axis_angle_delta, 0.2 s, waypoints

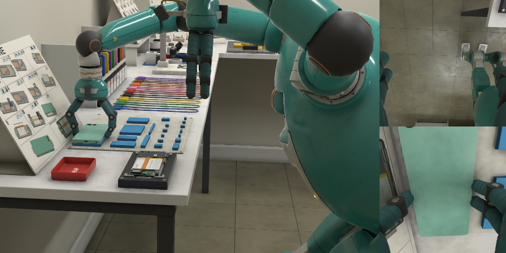R 646 -147 787, -1 -1 -100, -100 -2 1, 70, tips 0 -45 145, 12 42 147, -12 42 147. L 321 382 1038, 0 0 -100, 0 -100 0, 126, tips 0 75 145, 12 -74 147, -12 -74 147. Base. Camera 250 1468 1251, 8 -96 -26, -100 -9 2

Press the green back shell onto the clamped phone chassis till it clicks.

right position: 0.0 0.0 0.3; gripper: 5.6; thumb: 0.0 0.9 -0.1; index: 0.0 -0.9 0.0; middle: 0.0 -0.8 0.0
left position: 0.0 0.0 0.0
base: 0.0 0.0 0.0
